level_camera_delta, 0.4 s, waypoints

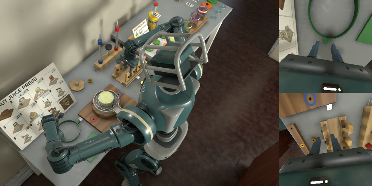R 64 1251 1035, 1 100 2, -80 0 60, 34. L -319 1346 581, -1 100 1, 80 1 -60, 39. Base. Camera 1395, 9 82 56, 99 -11 0

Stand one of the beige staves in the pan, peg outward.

R500540499501499501473 L500500500 B500500500
